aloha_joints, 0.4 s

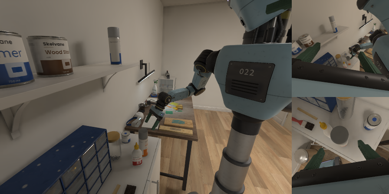R joints -44 30 23 128 -147 58 9, 257 -428 233, 53 -5 -85, -10 -100 0, 96. L joints 75 31 -13 128 -73 76 -10, 275 68 827, 10 -97 -22, -90 1 -43, 110. Torso joints 551. Camera 656 234 708, -46 -82 -34, -87 49 -1
[1.316, 0.541, -0.220, 2.235, -1.273, 1.328, -0.167, 1.00, -0.770, 0.531, 0.410, 2.236, -2.569, 1.013, 0.162, 0.87, 0.551]

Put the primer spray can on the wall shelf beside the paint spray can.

[1.315, 0.540, -0.220, 2.235, -1.273, 1.328, -0.167, 1.00, -0.754, 0.526, 0.391, 2.207, -2.579, 0.997, 0.155, 0.87, 0.551]
